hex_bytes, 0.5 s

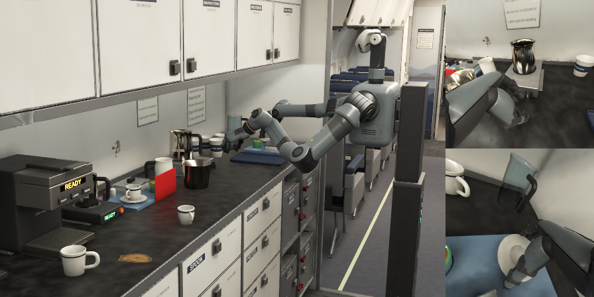R 256 632 3145, -8 99 -11, -47 6 88, 92, tips 17 -9 123, 29 101 125, 6 99 124, -14 43 56. L 44 550 2515, -10 87 49, 98 0 19, 27, tips 17 -25 123, 25 -68 125, 6 -69 125, -13 -40 67. Base. Camera 664, 0 21 98, 100 0 0

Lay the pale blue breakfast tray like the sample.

7FD7F87F68008008000007F57217D080C8947E680086B7F6800800800800800800800800800B73800800800800800800800800800800800800800800800
